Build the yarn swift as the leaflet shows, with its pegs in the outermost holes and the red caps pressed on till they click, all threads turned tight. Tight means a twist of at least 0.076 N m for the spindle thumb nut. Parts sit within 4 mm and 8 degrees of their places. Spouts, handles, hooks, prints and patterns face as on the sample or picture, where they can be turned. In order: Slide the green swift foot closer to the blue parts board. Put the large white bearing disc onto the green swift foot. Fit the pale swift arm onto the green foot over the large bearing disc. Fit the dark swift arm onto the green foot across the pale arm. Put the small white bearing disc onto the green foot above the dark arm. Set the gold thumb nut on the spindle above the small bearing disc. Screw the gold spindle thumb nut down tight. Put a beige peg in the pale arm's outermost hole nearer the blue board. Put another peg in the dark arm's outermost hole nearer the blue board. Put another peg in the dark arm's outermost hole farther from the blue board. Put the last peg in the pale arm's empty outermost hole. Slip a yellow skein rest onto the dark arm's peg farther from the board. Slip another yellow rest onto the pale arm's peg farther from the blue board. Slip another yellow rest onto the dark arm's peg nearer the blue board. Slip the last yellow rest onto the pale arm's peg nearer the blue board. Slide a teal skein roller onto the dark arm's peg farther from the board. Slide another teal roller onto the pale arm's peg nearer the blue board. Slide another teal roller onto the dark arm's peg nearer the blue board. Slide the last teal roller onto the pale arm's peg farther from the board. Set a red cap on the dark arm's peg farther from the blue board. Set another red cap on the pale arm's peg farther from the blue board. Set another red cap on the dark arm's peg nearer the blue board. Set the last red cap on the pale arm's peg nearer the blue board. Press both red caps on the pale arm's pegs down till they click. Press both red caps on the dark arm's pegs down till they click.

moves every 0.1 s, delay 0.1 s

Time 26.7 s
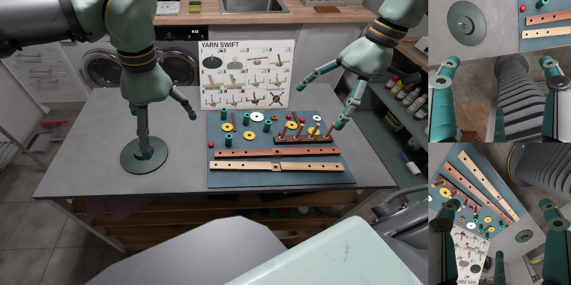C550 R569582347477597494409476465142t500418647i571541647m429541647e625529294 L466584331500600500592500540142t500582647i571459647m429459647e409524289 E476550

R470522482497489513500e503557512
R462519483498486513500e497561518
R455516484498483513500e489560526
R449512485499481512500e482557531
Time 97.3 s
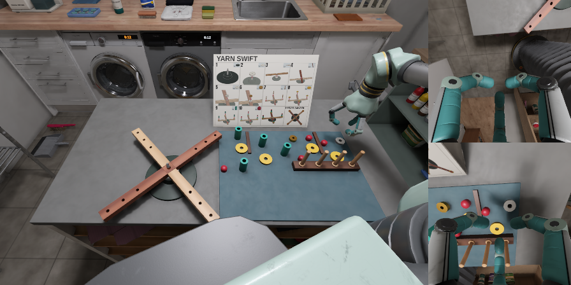C550 R617635378499600499583500444040t500472633i524514632m476514632e618553310 L389584279500600500590500543022t500519633i517490633m484490633e358531216 E476550

R515539503
R507529501
R503516499
hold
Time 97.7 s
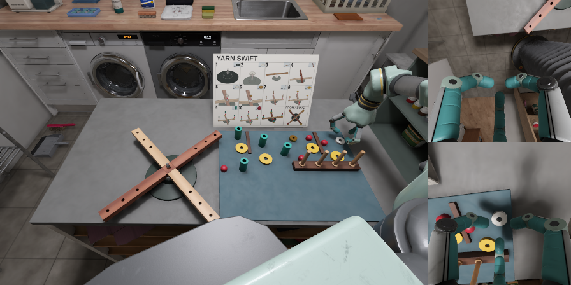C550 R622647379499600500580500440040t500472633i524514632m476514632e614558315 L389584279500600500590500543022t500519633i517490633m484490633e358531215 E476550

hold
hold
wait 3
R498498498
R497498498
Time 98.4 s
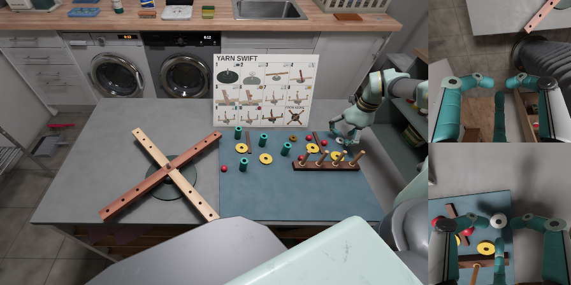C550 R622648379500600500580500440040t500472633i524514632m476514632e613559316 L389584279500600500590500543022t500519633i517490633m484490633e358531215 E476550

hold
hold
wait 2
R500502499
R500507499
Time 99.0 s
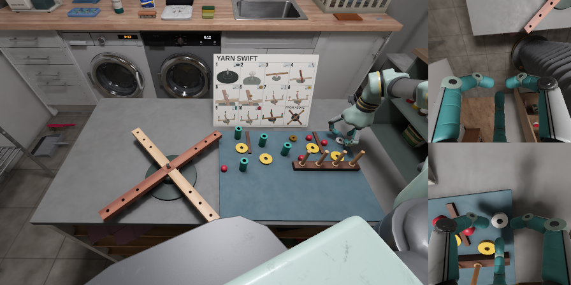C550 R622648379500600500580500440040t500472633i524514632m476514632e613559316 L389584279500600500590500543022t500519633i517490633m484490633e358531216 E476550

R500513499
R499516499
R499515499
R499512499
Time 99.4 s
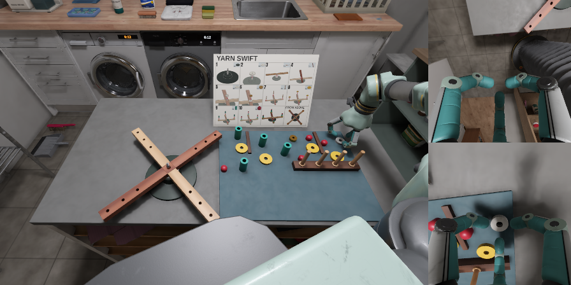C550 R622652379500600500580500440040t500472633i524514632m476514632e612561317 L389584279500600500590500543022t500519633i517490633m484490633e358531216 E476550

R499507499
hold
R500500498
hold
